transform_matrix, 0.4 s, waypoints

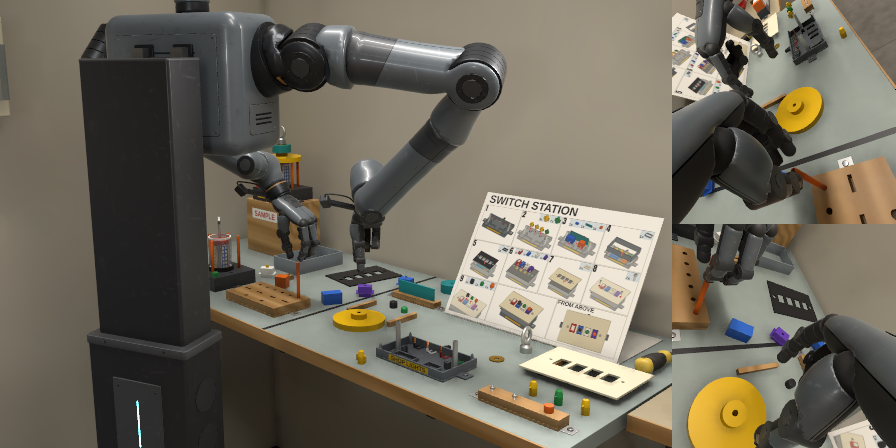R 340 -209 141, 0 0 -100, 93 37 0, 46, tips 16 4 123, 27 88 125, 6 44 75, -13 40 66. L 377 -31 132, -1 -1 -100, 13 99 -1, 17, tips 17 -30 124, 25 -64 124, 6 -64 124, -13 -40 67. Base. Camera -1152 -834 581, 89 41 -21, 42 -91 -1
right matrix: -0.371 0.929 0.001 0.340 0.929 0.371 0.000 -0.209 0.000 0.001 -1.000 0.141; gripper: 0.046; thumb: 0.016 0.004 0.123; index: 0.027 0.088 0.125; middle: 0.006 0.044 0.075; ring: -0.013 0.040 0.066
left matrix: -0.992 0.128 -0.009 0.377 0.128 0.992 -0.007 -0.031 0.008 -0.008 -1.000 0.132; gripper: 0.017; thumb: 0.017 -0.030 0.124; index: 0.025 -0.064 0.124; middle: 0.006 -0.064 0.124; ring: -0.013 -0.040 0.067
base: 0.000 0.000 0.000

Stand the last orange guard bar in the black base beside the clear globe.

right middle: 0.006 0.044 0.074
left matrix: -0.992 0.128 -0.007 0.378 0.128 0.992 -0.007 -0.030 0.006 -0.008 -1.000 0.112; middle: 0.006 -0.064 0.125; ring: -0.013 -0.040 0.066
